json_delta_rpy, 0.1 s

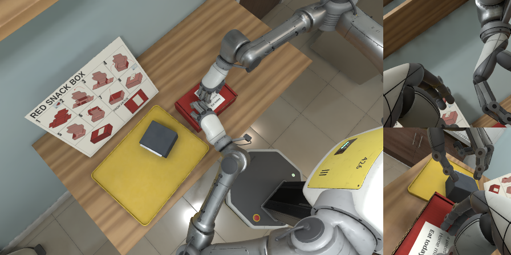R 564 31 109, -10 1 -100, 7 100 0, 38, tips 14 24 134, 25 78 136, 6 78 135, -11 78 131. L 544 141 180, 75 -9 -65, -65 9 -76, 32, tips 15 -26 134, 26 -75 136, 7 -75 135, -11 -44 71. Base. Camera 375 346 939, 18 -18 -97, -71 -71 0

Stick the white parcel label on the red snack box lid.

{"right": {"position": {"x": -8.2, "y": 0.9, "z": -0.7}, "rotation": {"roll": 0.0, "pitch": 0.0, "yaw": -0.4}}, "left": {"position": {"x": 4.9, "y": 11.7, "z": 4.1}, "rotation": {"roll": -0.1, "pitch": 0.5, "yaw": -1.1}}}
